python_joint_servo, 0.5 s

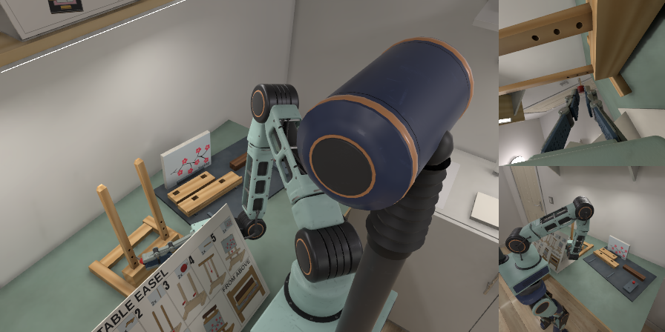R joints 38 62 13 133 96 73 83, 438 118 115, 55 83 -12, -19 -1 -98, 15. Torso joints 434. Base. Camera -108 512 1003, 41 -63 -66, -82 -57 4
arm.servo_j([0.670, 1.083, 0.223, 2.328, 1.674, 1.272, 1.452])
arm.gripper.move(0.015)
torso.move(0.434)
base.move(0.000, 0.000, 0.000)

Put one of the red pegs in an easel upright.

arm.servo_j([0.664, 1.086, 0.231, 2.334, 1.689, 1.269, 1.440])
arm.gripper.move(0.000)
